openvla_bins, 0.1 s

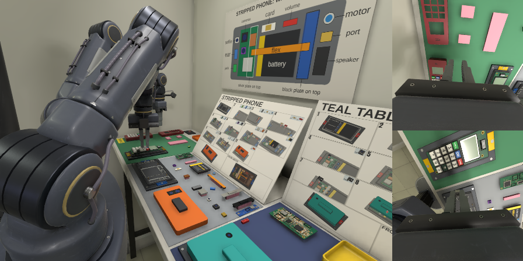R -204 54 789, -2 96 27, 96 -5 27, 8. L -196 -40 1054, -2 96 28, 49 25 -83, 18. Base. Camera 348, 3 -96 -28

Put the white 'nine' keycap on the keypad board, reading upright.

119 129 138 128 117 126 13 128 128 128 128 128 128 41 128 128 128
